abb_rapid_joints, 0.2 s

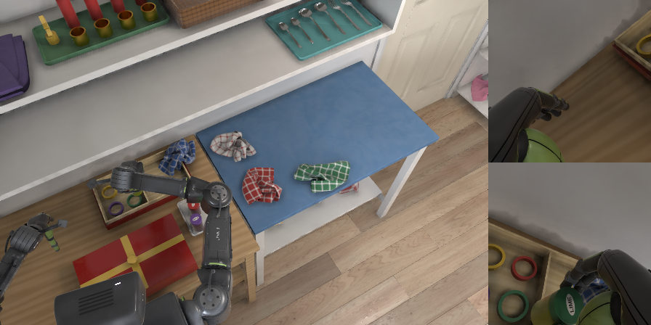R joints 89 29 -74 90 -126 94 -111, 588 -132 969, 0 0 -100, 97 -25 0, 35, tips 15 21 124, 24 71 125, 6 71 125, -10 43 56, -22 42 51. L joints 73 42 -58 106 52 -92 53, 541 179 937, 0 0 -100, -100 0 0, 96, tips 15 12 123, 21 -106 124, 4 -106 125, -13 -107 122, -28 -104 102. Torso joints 326. Base. Camera -255 -215 2206, 50 -21 -84, -44 -90 -4
T_ROB_R: MoveAbsJ [89.5,29.3,-74.1,90.3,-126.1,93.9,-110.7], vmax, fine, tool0;
T_ROB_R: g_MoveTo 35.3;
T_ROB_R: Set_thumb [15.3,20.8,124.2];
T_ROB_R: Set_index [24.5,71.3,125.3];
T_ROB_R: Set_middle [5.9,70.9,125.3];
T_ROB_R: Set_ring [-10.1,42.5,55.9];
T_ROB_R: Set_little [-22.0,41.9,50.6];
T_ROB_L: MoveAbsJ [73.0,41.6,-57.8,106.4,51.5,-92.0,52.6], vmax, fine, tool0;
T_ROB_L: g_MoveTo 96.0;
T_ROB_L: Set_thumb [15.0,12.0,123.1];
T_ROB_L: Set_index [21.1,-105.6,124.2];
T_ROB_L: Set_middle [4.0,-106.2,125.3];
T_ROB_L: Set_ring [-12.6,-106.9,121.5];
T_ROB_L: Set_little [-28.2,-104.4,102.2];
Set_torso [326.3];
Set_base [0.0,0.0,0.0];

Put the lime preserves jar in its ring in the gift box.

T_ROB_R: MoveAbsJ [88.5,25.1,-75.4,85.2,-127.3,88.8,-114.6], vmax, fine, tool0;
T_ROB_R: g_MoveTo 20.6;
T_ROB_R: Set_thumb [17.1,43.5,118.2];
T_ROB_R: Set_index [21.9,58.7,122.4];
T_ROB_R: Set_middle [5.8,59.3,121.1];
T_ROB_R: Set_ring [-10.6,42.1,56.5];
T_ROB_R: Set_little [-21.6,41.9,50.5];
T_ROB_L: MoveAbsJ [72.9,41.6,-57.8,106.4,51.6,-92.0,52.6], vmax, fine, tool0;
